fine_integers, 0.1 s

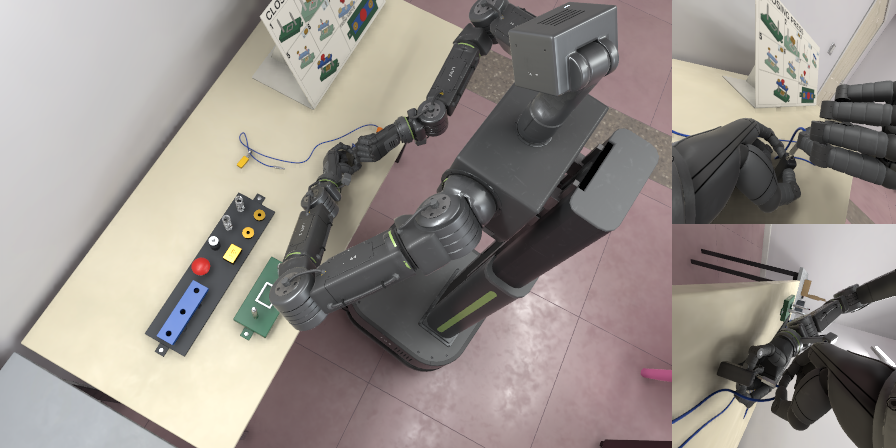R 364 42 80, 84 26 -47, -25 97 9, 0, tips 15 33 91, 16 44 93, 5 37 56, -8 35 50, -18 34 45. L 358 33 27, -35 -84 -41, -93 36 5, 7, tips 15 -25 91, 17 -50 93, 5 -38 52, -9 -36 47, -18 -35 43. Base. Camera 80 643 1292, 15 -32 -94, -79 -60 8
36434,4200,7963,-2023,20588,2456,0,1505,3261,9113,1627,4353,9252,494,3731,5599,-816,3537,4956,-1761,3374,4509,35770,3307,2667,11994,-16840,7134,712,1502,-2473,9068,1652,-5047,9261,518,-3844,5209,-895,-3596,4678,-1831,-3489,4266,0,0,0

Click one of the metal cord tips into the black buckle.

36434,4195,7959,-2023,20589,2455,6,1491,3686,8899,1682,3938,9029,489,3735,5621,-825,3538,4949,-1732,3369,4531,35768,3306,2669,11994,-16839,7133,0,1600,-3462,8603,1730,-4042,8668,520,-3846,5202,-914,-3616,4646,-1795,-3488,4270,1,3,-1
